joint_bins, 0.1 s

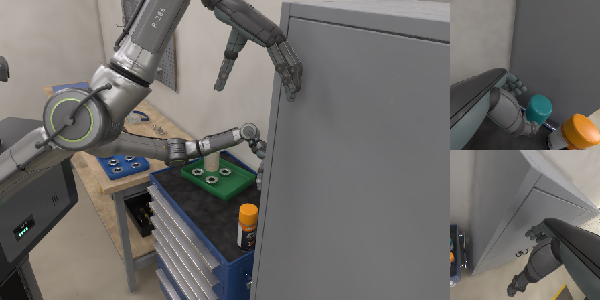R joints 123 10 33 14 -115 24, 710 13 694, 0 0 -100, 100 0 0, 114, tips 18 -13 147, 25 124 148, 5 125 149, -15 125 145, -33 123 122. L joints 41 47 68 82 -73 14, 779 424 180, 0 -72 -70, -100 0 0, 80, tips 18 -9 148, 25 -106 149, 5 -107 149, -15 -108 145, -32 -107 130. Torso joints 836. Camera 756 -586 883, -14 86 -48, 98 18 3

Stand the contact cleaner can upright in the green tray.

128 128 128 128 128 128 255 128 128 128 128 128 128 128 128 128 128 128 128 128 128 128 125 123 129 125 131 127 191 128 128 128 128 128 128 128 128 128 128 128 128 128 128 128 128
